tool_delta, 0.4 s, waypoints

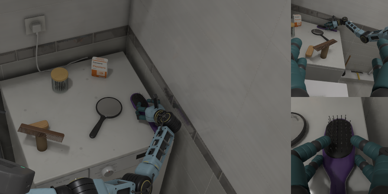R 156 1492 1234, -41 51 76, 88 0 47, 29, tips 19 -21 127, 19 25 130, -19 32 131, -19 -35 131. L -504 1250 881, 94 9 34, 35 -28 -89, 112, tips 19 66 131, 19 -66 131, -19 -66 131, -19 66 131. Camera 1521, 8 75 65, 99 -11 0

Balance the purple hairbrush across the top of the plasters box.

R537497491497500501485t499512496i500470487m500462485r500542484 L500500500
